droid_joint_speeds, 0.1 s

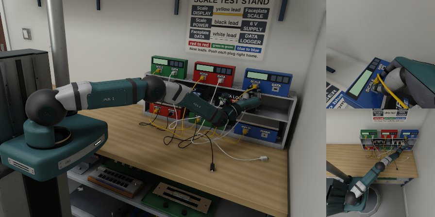R joints -50 78 45 -56 108, 590 680 288, -2 87 49, 100 2 1, 4, tips 15 32 125, 16 56 126, 6 45 63. Torso joints 638. Base. Camera 654 -455 584, -39 84 -37, 90 44 5

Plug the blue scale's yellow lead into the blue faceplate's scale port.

[-0.02, 0.05, -0.11, 0.05, -0.01, 1.00, 0.000, 0.000, 0.000, 0.000, 0.000, 0.000, 0.000, 0.000, 0.000, 0.000, 0.000, 0.000, 0.00]
